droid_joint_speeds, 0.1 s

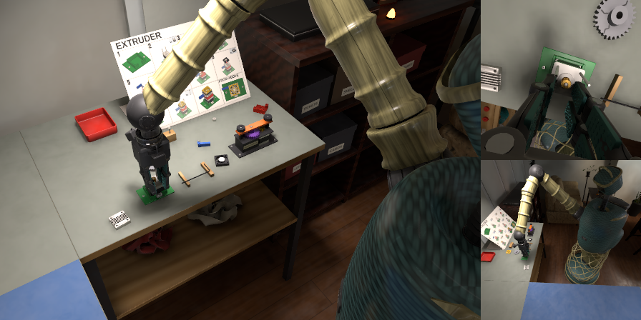R joints 142 23 12 111 -41 -40 -110, 695 -271 62, 0 0 -100, -65 -76 0, 25. Torso joints 557. Base. Camera 293 447 895, 17 -71 -68, -97 -26 2

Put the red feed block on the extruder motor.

[0.17, 0.05, 0.03, 0.01, 0.06, -0.17, -0.05, 0.78, 0.002, 0.000, 0.000, 0.00]
